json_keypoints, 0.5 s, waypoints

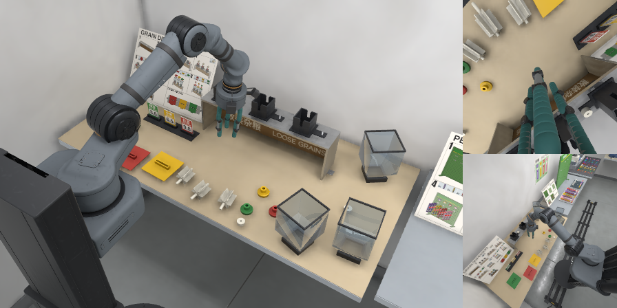R 636 -26 162, 2 12 -99, -4 99 12, 45. Base. Camera -354 -652 1164, 62 38 -69, 52 -85 -1
{"arm": {"points": [634.1, -40.1, 281.0, 637.4, -58.0, 158.0, 634.9, 6.9, 165.9]}, "base": [0.0, 0.0, 0.000]}

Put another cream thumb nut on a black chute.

{"arm": {"points": [606.6, -49.2, 264.7, 602.9, -65.8, 141.5, 598.3, -1.0, 150.3]}, "base": [-0.1, -0.7, 0.000]}
